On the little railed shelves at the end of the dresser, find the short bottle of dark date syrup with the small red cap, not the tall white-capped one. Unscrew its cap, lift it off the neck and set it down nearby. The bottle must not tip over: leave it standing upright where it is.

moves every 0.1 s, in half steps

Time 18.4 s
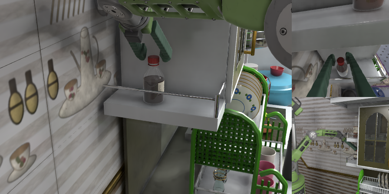C523 R505571497523559577596500471045e553522361

R502500498502536498476
R502500500502530498500
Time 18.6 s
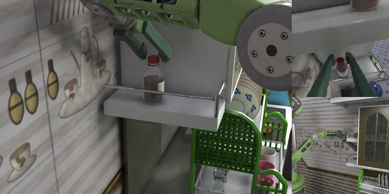C523 R505571497533559573591500458045e546529366

R500502500502522498500
hold
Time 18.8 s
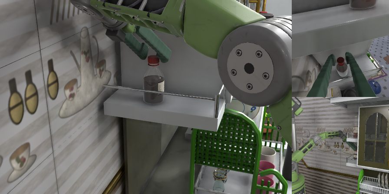C523 R505572497539559571588500452040e541536370

hold
R502500498500500500500
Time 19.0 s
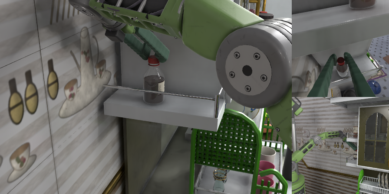C523 R506571497539559571588500452031e540537370

R500502500500500500490
R500502502500500500490
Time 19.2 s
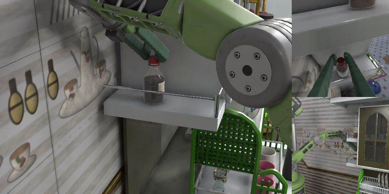C523 R506571497539559571588500452030e540537370

R500500500500500500490
hold
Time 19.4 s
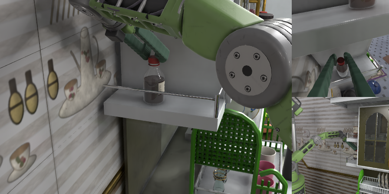C523 R506571497539559571588500452030e540537370

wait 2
R500518502498500500500
R500532504496498498500
